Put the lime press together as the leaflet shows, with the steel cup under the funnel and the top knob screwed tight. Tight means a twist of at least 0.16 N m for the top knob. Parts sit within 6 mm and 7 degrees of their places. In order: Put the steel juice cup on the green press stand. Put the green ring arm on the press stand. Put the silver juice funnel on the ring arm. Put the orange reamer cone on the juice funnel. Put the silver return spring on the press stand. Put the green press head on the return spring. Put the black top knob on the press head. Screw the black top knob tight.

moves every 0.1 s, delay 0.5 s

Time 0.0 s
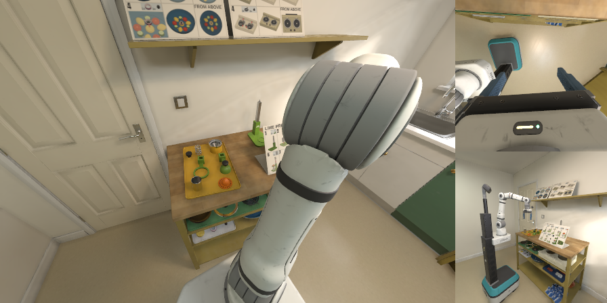C539 R595590356500600499589500545110e533515290

hold
B500500498
B500500494
B500500486
B500500476
B500500467
R501500500 B500500458
B500500449
R501500499 B500500440
B500500432
B500500423
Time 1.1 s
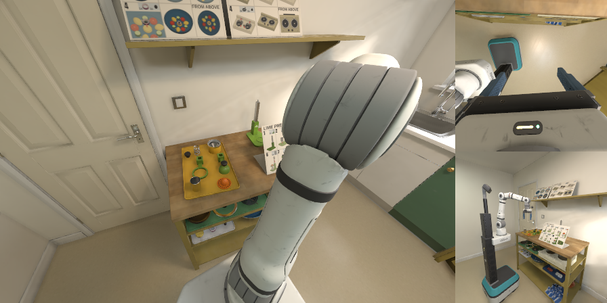C539 R595590356500600499589500545110e533515290

B500500414
B500500409
B501500401
R501500500 B501500393
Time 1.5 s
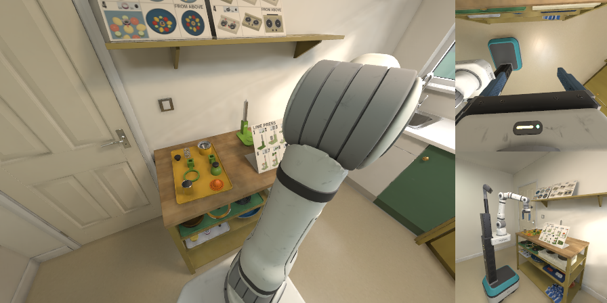C539 R596590356500600499589500545110e533515290

R501500499500501500500 B500500387
B500500381
B501499379
B502499376
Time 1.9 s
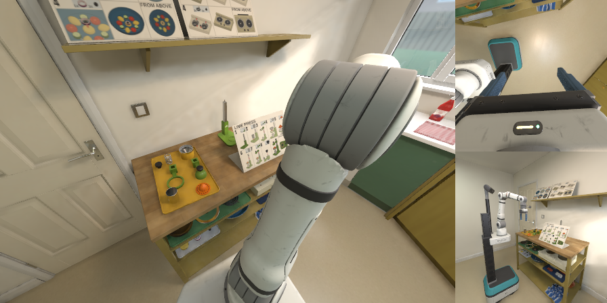C539 R596590356500600499589500545110e533515290

B498502377
B497502374
B501496379
B502497378
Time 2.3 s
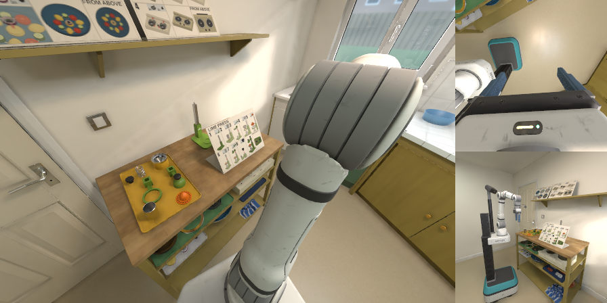C539 R596590356500600499589500545110e533515290

B498504388
B499501387
B503496391
B501501394
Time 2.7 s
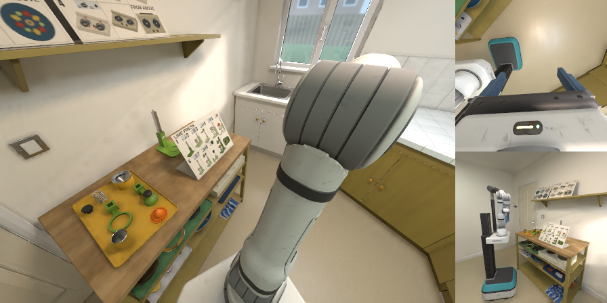C539 R596589356500600500589500545110e534515292

B499505398
B500501398
R502502506 B502499399
B498504409
